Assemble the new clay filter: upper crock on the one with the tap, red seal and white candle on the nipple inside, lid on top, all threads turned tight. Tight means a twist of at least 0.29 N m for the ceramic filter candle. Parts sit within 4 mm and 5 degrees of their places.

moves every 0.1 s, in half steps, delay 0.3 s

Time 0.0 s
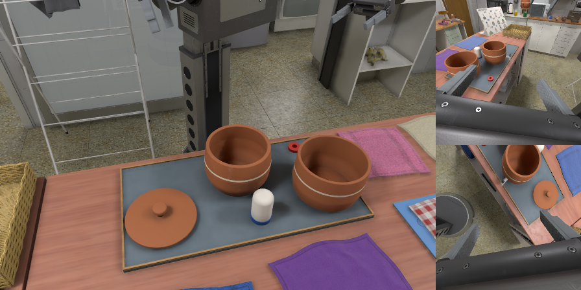C542 R464585454527591468486471405110e387529500 L594597491421529446450518584110e656599588

hold
B503500496
B511500486
B522499471
R501502493 B532499457
L500504489 B541498446
R499504493 B549497438
B555496428
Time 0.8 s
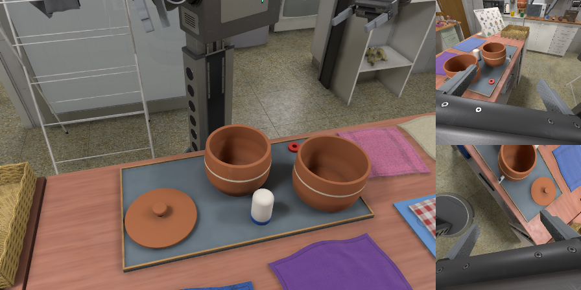C542 R459584451524591465479470407110e386529502 L591597478417529452456519588110e661600569

L497500497 B558496426
B558496425
B557496427
B553496431
B547497440
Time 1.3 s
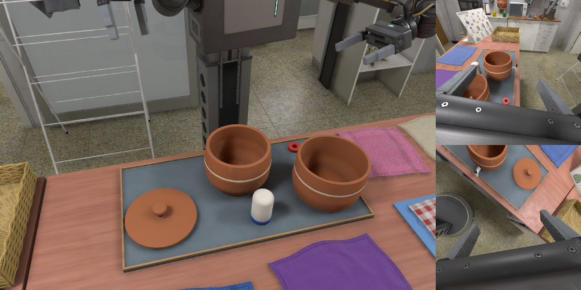C542 R441585441515591461456470415110e384530510 L576597433407529475480518596110e667600504

B539498450
B530499462
R503498506 L503498506 B520499474
B509499488
R504496504 L504496507
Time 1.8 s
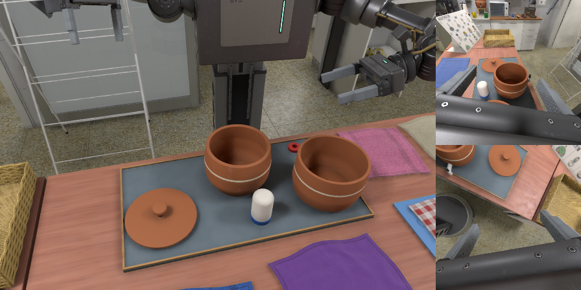C542 R425585436506591459439471426110e384529516 L556597399404529496501518598110e659599451

L504496507
hold
hold
R499502496
hold
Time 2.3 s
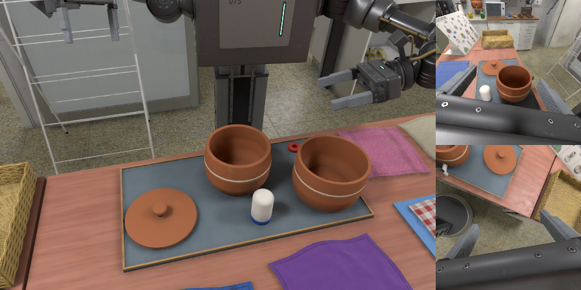C542 R425585436505591458438470428110e384529516 L554597398404529497503519598110e659599446

hold
hold
hold
hold
B500500500
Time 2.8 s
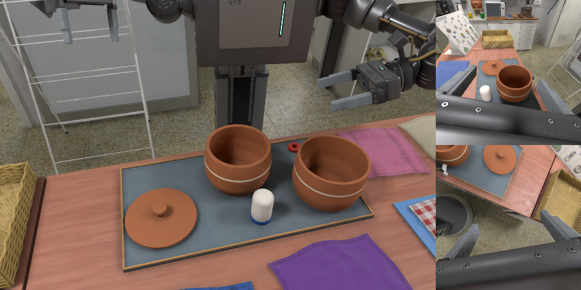C542 R424585436505591458437471428110e384529516 L554597397404529497503518598110e658599446

hold
R497502500500502497500
R496504499499506493500
R492506497499508487500
R490510496499510484500e480532508
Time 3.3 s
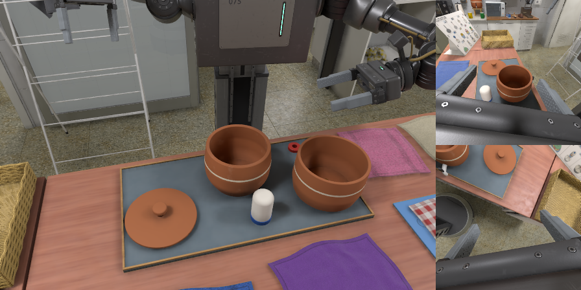C542 R424585436506591459437471428110e384529516 L554597397404529497503518598110e658599446

R489514494497512480500e477540508
R489516491497514477500e473550507
R492520489499516473500e466560500
R493526484499516470500e466568494
R497528480501516467500e465572490
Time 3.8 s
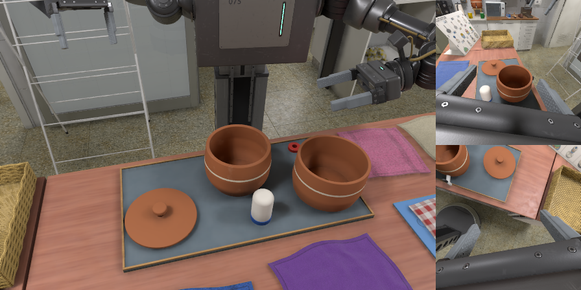C542 R422588434515588456427480435110e378539518 L554597397404529497503518598110e658599446

R501532476503516466500e465580479
R511534472504514465500e468582470
R520538466506512463500e469588458
R530538462507510465500e476584445
R538536456510508467500e479576433
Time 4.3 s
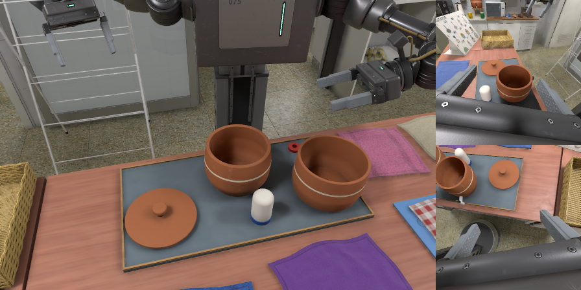C542 R422595429533582454416503445110e370558514 L554597397404529497503518598110e658599446

R548534455513504470500e486566424
R559532452516502473500e492558409
R567528453517500477500e499546402
R571524452517498483500e509536398
R574520455517496489500e516520397
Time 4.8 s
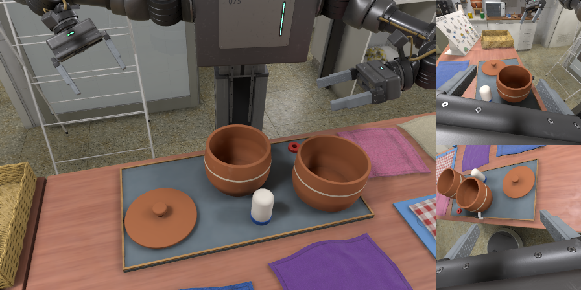C542 R432604418553574459418532452110e365576496 L554597397404529497503518598110e658600446

R576518458517496494500e523500395
R572512459516496501500e528480398
R567510465516498507500e537462404
R558508468514500514500e540450410
R548506469510504518500e545436421
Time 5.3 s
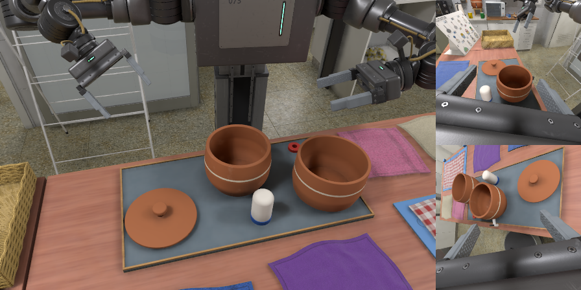C542 R450609407561574472423546456110e369579470 L554597397404529497503518598110e658599446

R535504470508506523500e547430431
R524500470507508524500e548424444
R511496472504510527500e550418456
R500492472500514528500e551414469
R490486473497516528500e548414480
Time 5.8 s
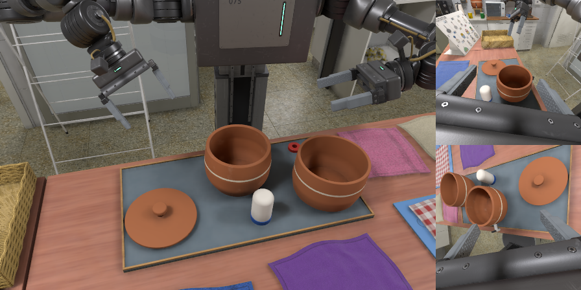C542 R461611399547585478415537463110e380563451 L554597397404529497503518598110e658599446

R482482473496516527500e547418490
R475480474496516524500e544424499
R469476477494518523500e541430504
R468474479493518521500e537436509
R469476483493516518500e534444511
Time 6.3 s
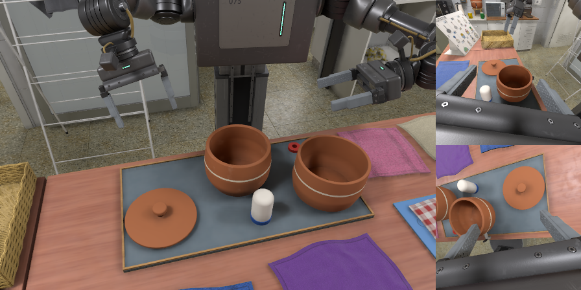C542 R459607392523593472405516474110e392543446 L554597397404529497503518598110e658600446

R472476486493514516500e530452513
R476478490494512514500e524464510
R480482491494510511500e518472507
R486488494496506507500e513482507
R492494497e507490504
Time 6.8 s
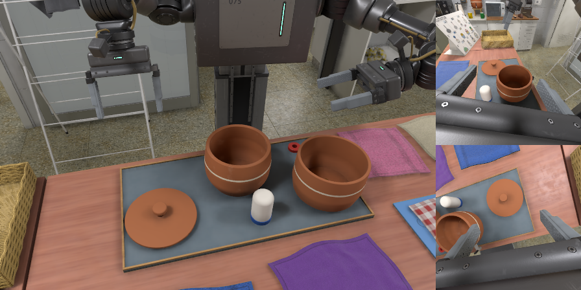C542 R451602388505594465401500487110e400530449 L554597397404529497503518598110e658599446

hold
hold
hold
R500500500500500500460 L506504500503492497460
R500500500500500500460 L511510500508484494460
R501500501500500500460 L518516501514476492460
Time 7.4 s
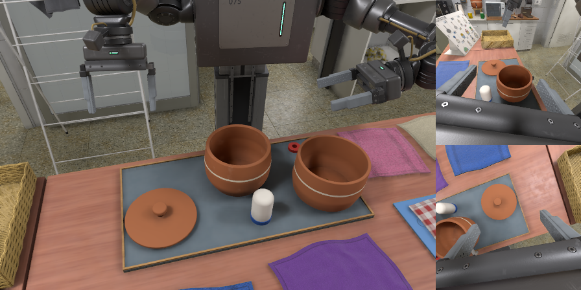C542 R449600387501593464401497489110e401527450 L554597397404529497503518598110e658599446

R501500501500500500460 L521520501516470490460
R501500501500500500460 L524524501517466489460
R500500500500500500468 L525524503518464487462
L525524503518464487500
R500500500 L527522501518464487500
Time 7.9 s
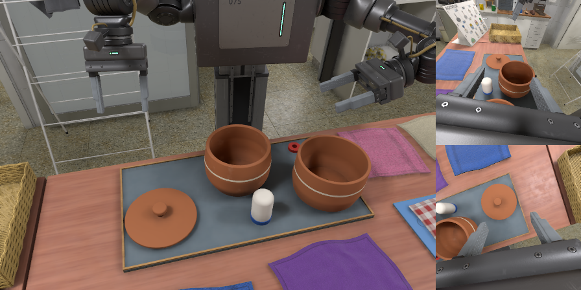C542 R450600387501593464401497489063e401527450 L557600397408536483486510599069e663599451

R511502503 L527524501518466487500
R527508504 L527524501518466487500
R554516506 L528524503518466487500
R578522507 L528524503518466487500
R598530510 L530524504518464487500
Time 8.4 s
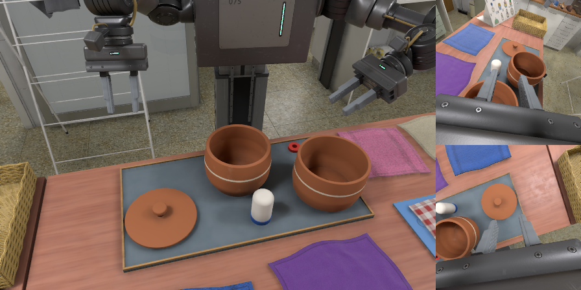C542 R451600387501593464401497489038e403527449 L564606398421549464457497590038e666595455

R609532510e588480449 L530524504518464487500
R612534513e598482451 L528524506518466487500
R612532513e603486451 L528524506518466487500e487454482
R609532513e603496454 L528524506518466487500e489438483
R610532512e608500458 L527522507518464487500e486426483
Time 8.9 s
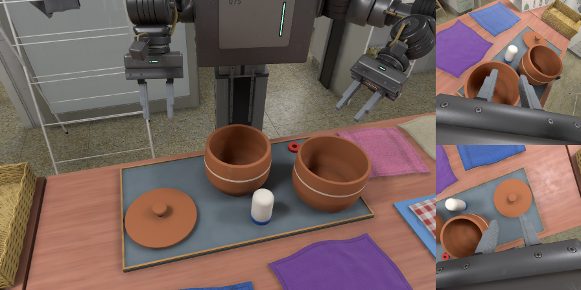C542 R472607389501593464401497489038e421523437 L571612399440563451431490572038e665589452

R612534513e612506462 L528522509518464487500e479424482
R612534513e615510468 L530522507518464487500e475424480
R612534513e615514473 L530526507520466486500e469424480
R612534513e613518480 L527526507520466486500e463424477
R609532513 L525526506518466487500e456426479
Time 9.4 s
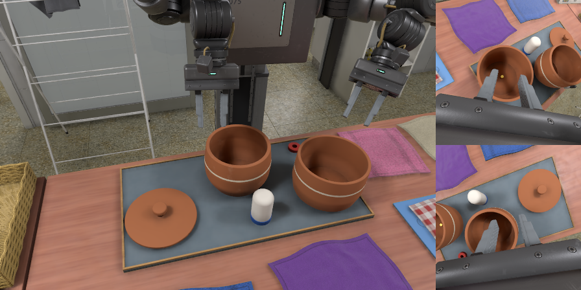C542 R500615393501593464401497490038e449523427 L578618400463576447412489546038e661572448

R609532513 L523528503518464487500e451432476
R609532513 L520528503518464487500e445436473
R609534513 L518530501518464487500e439438473
R599536509 L516530499518464487500e434438473
R583538504 L513530496518468487500e432446474
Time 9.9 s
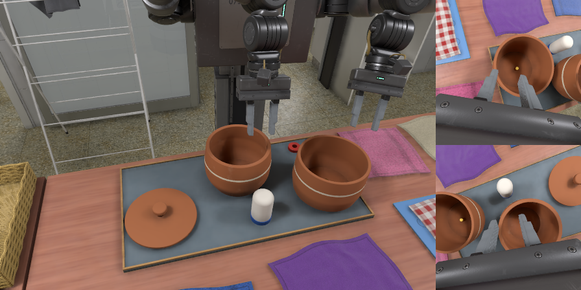C542 R528624396501593464401497490038e477529424 L585625401487587453402494516038e651555443

R550536496 L506528494513478490500e448466479
R518532493 L504526493506488494500e469488486
R500518494 L501518496
hold
hold
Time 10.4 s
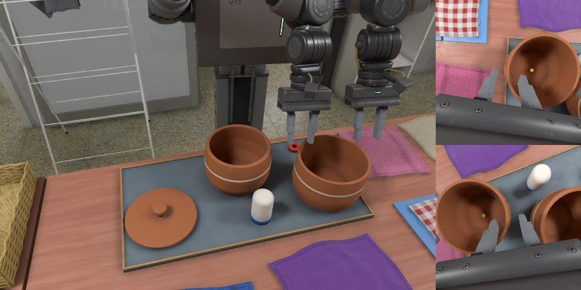C542 R548633397501593464401497490038e495537424 L588633401506593465400503491038e637545437

hold
hold
R499512493 L499510496501500501500
R499526487 L499524490
R499546482 L501546482
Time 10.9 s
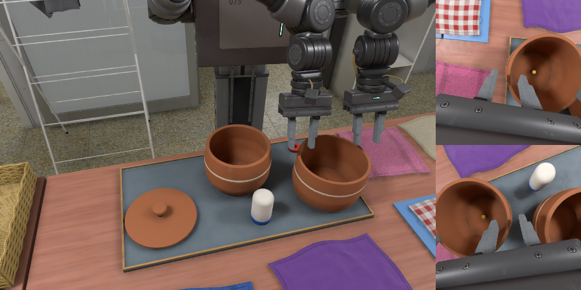C542 R548634396501593464401497489038e494538424 L588634400507593465401504490038e637545437

R500558477 L503560477500498500500
R500564475 L504566476
R501560476 L504560479
R500544483e500544480 L504544484
R500528492e496538482 L503528492
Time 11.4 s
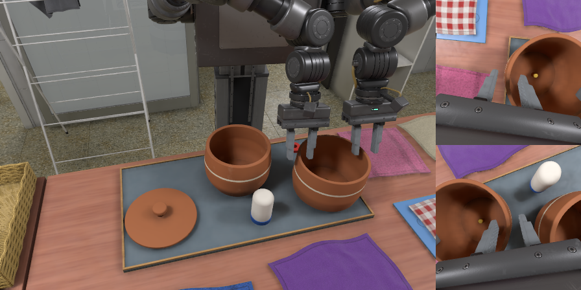C542 R547644392501593464401497490038e496547420 L589644397507594466401503489038e636554432

R499512496e493524487 L501514496
Re500508497
R500500500
R500500500500500500462 L499498501500500500462
hold
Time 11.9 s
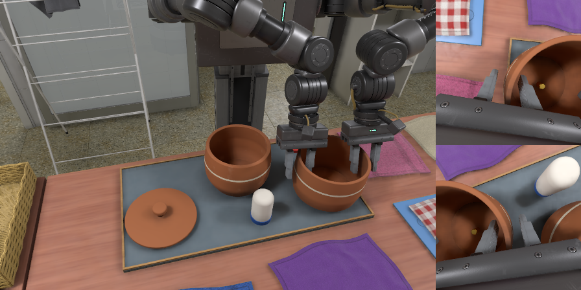C542 R548652389501593464401497489038e496554416 L589653393507594466401503489038e636560430

hold
hold
hold
hold
hold
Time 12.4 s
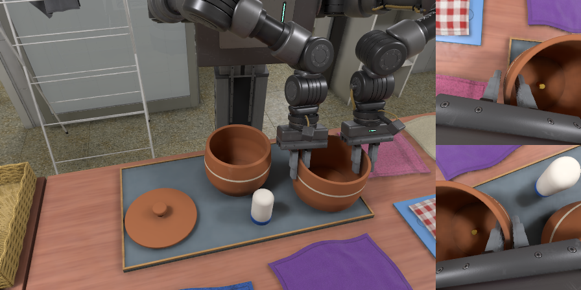C542 R548652389501593464401497489009e496554417 L589652394507594466401503489012e636560430

hold
R499486499 L499486501
R499470499 L500470500
R499442499 L500442500e508456520
R497420503 L499418504e508440528
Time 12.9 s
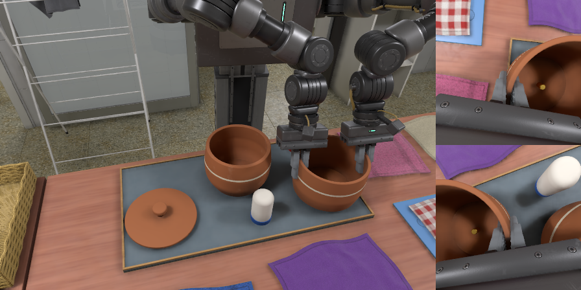C542 R548652389501593464401497489009e496554417 L589652394508594466401504488009e636559430

R493402504 L494398508e507434533
R487400504 L489394508e503432534
R477400503 L480396506e487418538
R466408503 L469404506e477418537
R449416508 L452412511e467430527
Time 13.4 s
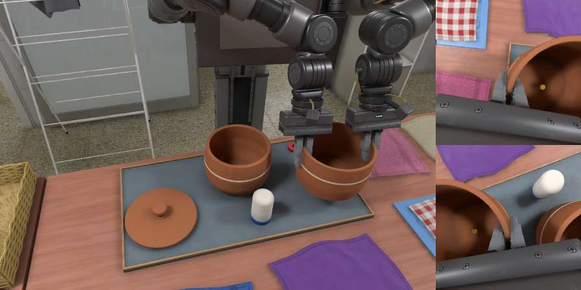C542 R548637389501593464401497488009e492541420 L589636394508594466401505488009e635546435

R434426513 L436422515e459446515
R419442515 L421440517e443446511
R411458515 L412456517e431446510
R405476515 L408472518e424458503
R401488517 L405482518e425476493
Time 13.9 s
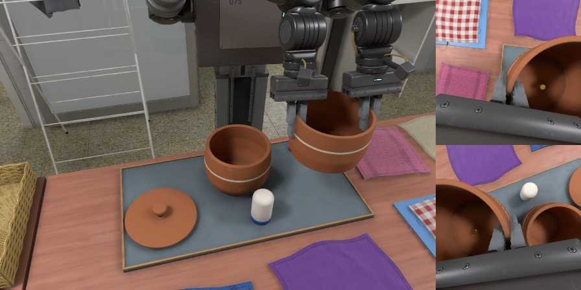C542 R537616391502593464401498488009e477528425 L579616396509594466401505488009e623529440

R400496518 L404492520e424486489
R400500518 L404496520e424492489
R401502520 L404498520e424496491
R400502518 L402498521e422498493
R402504518 L405498521e424500497
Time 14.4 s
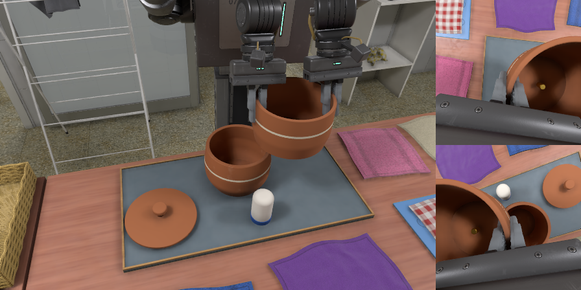C542 R515612395502593463401498488009e455524426 L556612399509594467401505488009e602522438

R411506518 L414500518e431502498
R438514511 L442508513e456508496
R469518506 L472514508e484510493
R493516501 L496512504e501508493
Le510502499
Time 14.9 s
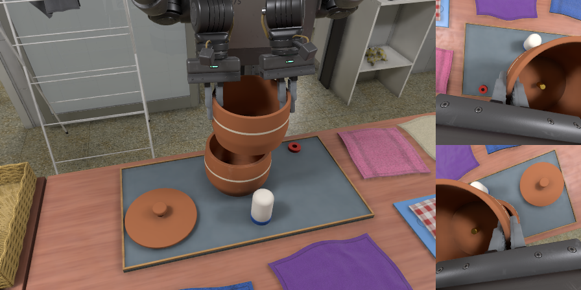C542 R492614399503593463401498488009e434525429 L534613404509594467401506488009e582523437

hold
hold
hold
R493506501 L496502501
R494514500501504504500 L497510500499504507500
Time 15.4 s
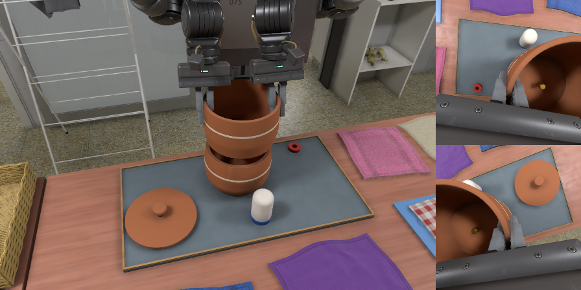C542 R491617400502593463401498488009e434526428 L532616404509594467401505488009e580524436

R494520500 L497518500
R496522499 L499518501
R494522500 L497516503
R496520501 L497514503
R496520501 L497512503
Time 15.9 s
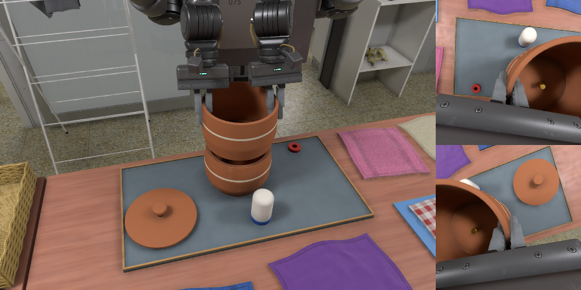C542 R490619400501593464401497489009e434528426 L532619404508594467401504489009e580527434

R497518500 L500512503
R497510500
hold
hold
hold
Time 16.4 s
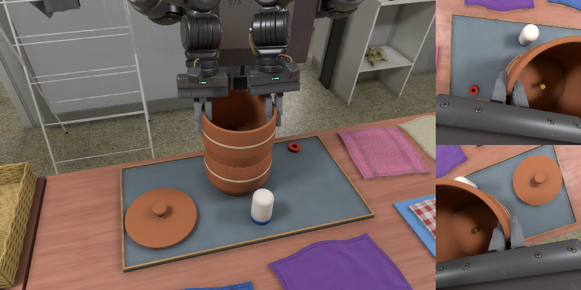C542 R490624400501593464401497489009e435531424 L531624404508594467401504489009e579529432

hold
R500500500500500500500 L499494501500500500500
hold
hold
hold
R501498501500500500500 L500494503500500500500
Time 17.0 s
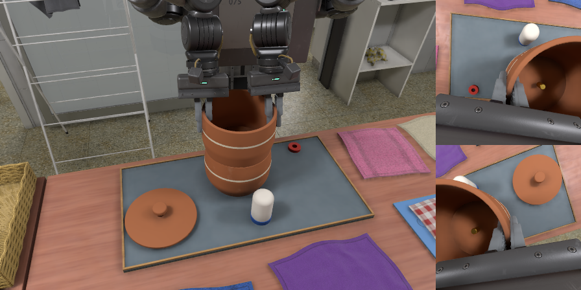C542 R490624400501593464401497489009e435531424 L531624404508594467401505488009e579529432

hold
hold
hold
hold
R501500501500500500525 L501500501500500500525
hold
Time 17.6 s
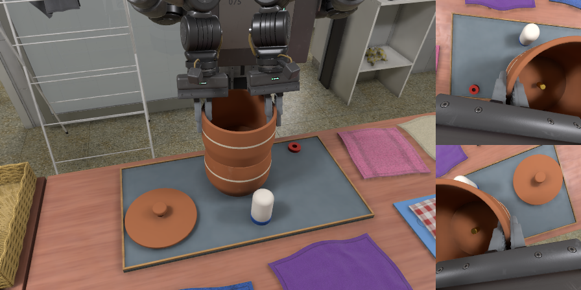C542 R490624400502593464401497488009e435531424 L531623404509594467401505488009e579529433

hold
hold
hold
hold
R497494503500502503500 L499496501499502504500
R497484506 L497486506497502506500
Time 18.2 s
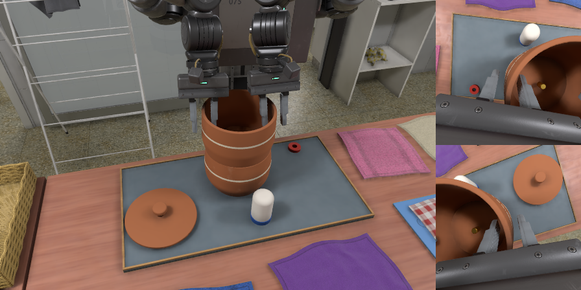C542 R490624400502593464401497488034e435531424 L531623404509594467401505488034e579529432

R499462516 L497464514
R500434525500502500500 L499438524
R494408528 L496414535
R487394518e472442565 L496398541
R479408487506496503500e466454559 L513404547503504500500
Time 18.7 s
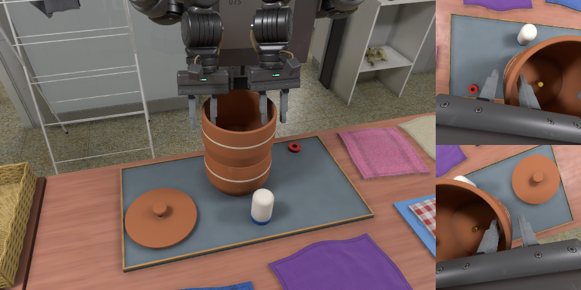C542 R489619402500593464401496489034e434526428 L531619406506594466401502489034e581525435

R468440445514486503500e469480537 L539422557508514500500
R461478409524480504534e479510501 L569454561510520499500
R456502391527476504500e494526475 L588480560513524499500
R456514391525476506500 L595506558514526497500
R455516395523476506500 L592528558514526497500e605512514
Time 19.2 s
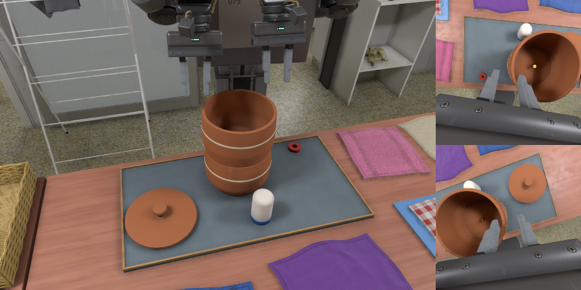C542 R484599398501595470401496484034e427519439 L535597418504595468400503495034e594512447

R458520404523476506500 L572558550514526497514
R459526414523478506500 L540588531514526497500
R469534438518482504500 L513610513514526497500
R480540466511488503500 L500618500514526497500
R489532491507492501500 L496618501514526497500e483582426
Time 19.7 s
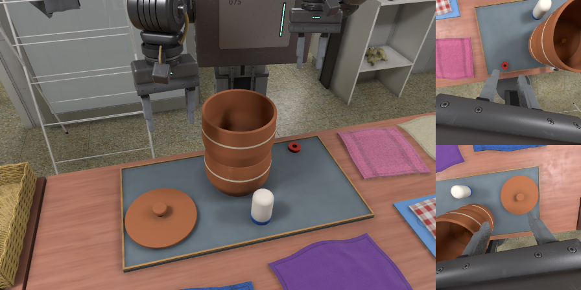C542 R473602373501600492407498463068e437526427 L555603431500597477402503517040e614517447

L494616506513526499500e480586432
L497614508513526499500e482592436
L500614506511526500500e483600441
L500612503511526500500
L497604500510524499500
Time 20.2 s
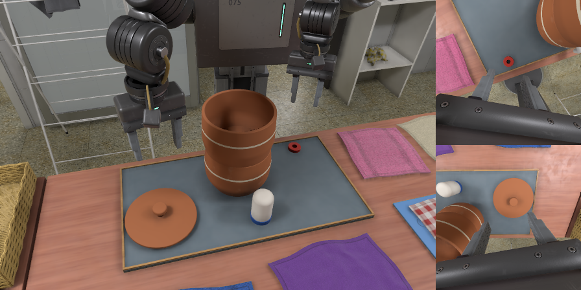C542 R469608367500600501410500456068e441530423 L555632432498599490408502539048e610538429

L497584500507516499500
L499558501504508499500
L500530503
hold
hold
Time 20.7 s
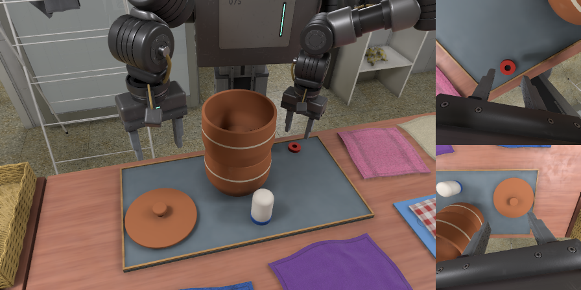C542 R469609367500600501410500456068e441530423 L555657433498600499417499556048e607560419

hold
hold
L500500500
L501504501
L503514503501500499500
L503526503
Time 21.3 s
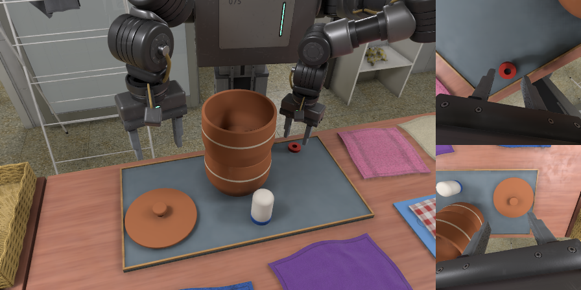C542 R469608367500600500410500456068e441530423 L555660433498600499417499556048e607561419

L501536501500500497500
L501538501
L501530501
L500520500
hold
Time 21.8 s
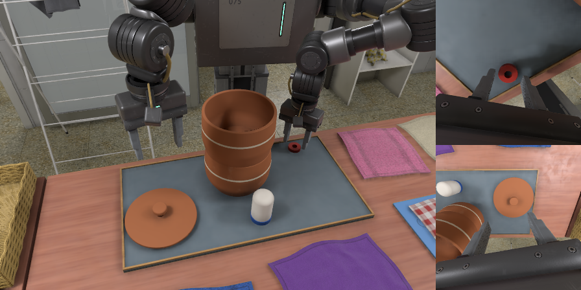C542 R469608367500600500410500456068e441530423 L555666433500600500417500556048e606567417

hold
hold
L500498500500500500497
L500500500500500500496
hold
L501500501500500500497
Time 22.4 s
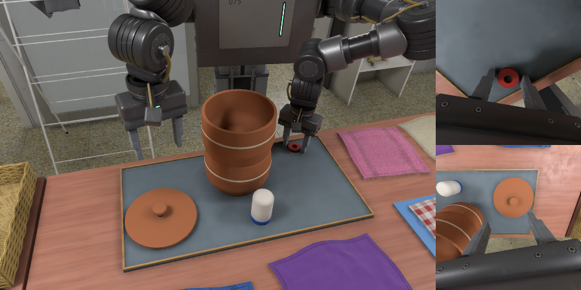C542 R469608367500600500410500456068e441530423 L555669433500600500417500556048e605570417

hold
L500500500500500500497
L500500500
L500500500500500500497
hold
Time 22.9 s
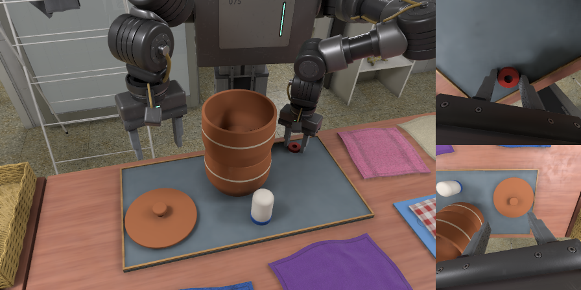C542 R469608367500600500410500456068e441530423 L555669433500600500417500556038e605570417

L500500500500500500497
hold
hold
hold
hold
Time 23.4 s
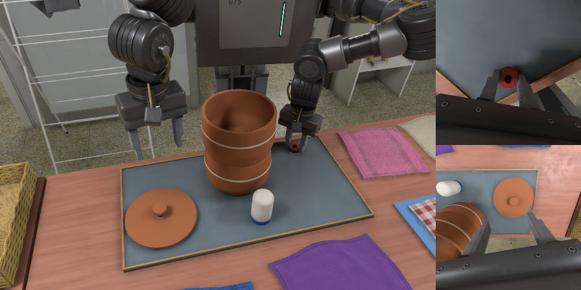C542 R469608367500600500410500456068e441530423 L555669433500600500417500556032e605570417

L500486500e500480503
L500468500
L500440500
L499416501
L500396500500504500500
L500386500500508500500e520400540
L500382500501512499500e520398548
